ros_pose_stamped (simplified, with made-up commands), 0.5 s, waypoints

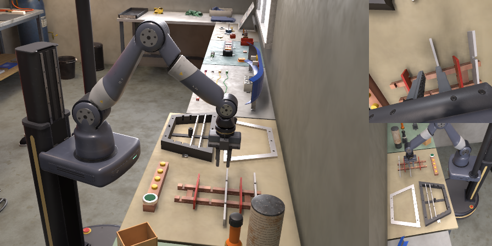R 526 125 877, 0 0 -100, 96 29 0, 25. Camera 864 -978 1579, -37 82 -43, 91 42 2
pose: {position: {x: 0.5262, y: 0.1250, z: 0.8772}, orientation: {x: 0.596, y: 0.803, z: -0.001, w: 0.001}}
gripper: {position: 0.0255}

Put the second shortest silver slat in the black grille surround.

pose: {position: {x: 0.5599, y: 0.0723, z: 0.8536}, orientation: {x: 0.596, y: 0.803, z: -0.001, w: 0.003}}
